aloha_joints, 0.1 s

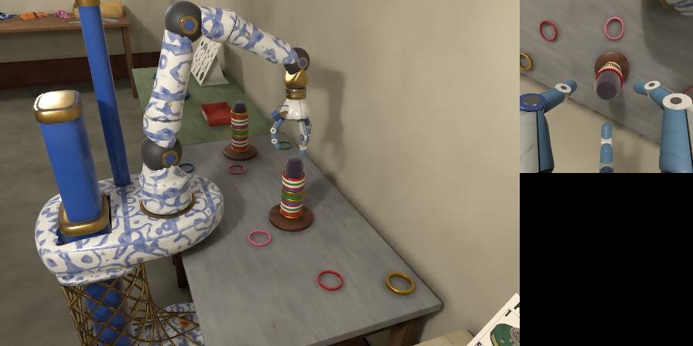R joints -18 10 -15 108 -5 63 -84, 456 -1 275, 0 -12 -99, 2 99 -12, 91, tips 0 -56 147, 45 26 146, -45 26 146. Torso joints 558. Base. Camera -9 -990 837, 29 80 -52, 95 -33 2
[-0.312, 0.179, -0.267, 1.884, -0.083, 1.094, -1.459, 0.64, 0.000, -0.056, 0.147, 0.045, 0.026, 0.146, -0.045, 0.026, 0.146, 0.558, 0.000, 0.000, 0.000]

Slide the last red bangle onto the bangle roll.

[-0.307, 0.179, -0.270, 1.885, -0.083, 1.093, -1.467, 0.60, 0.000, -0.053, 0.146, 0.042, 0.025, 0.146, -0.042, 0.024, 0.146, 0.558, 0.000, 0.000, 0.000]
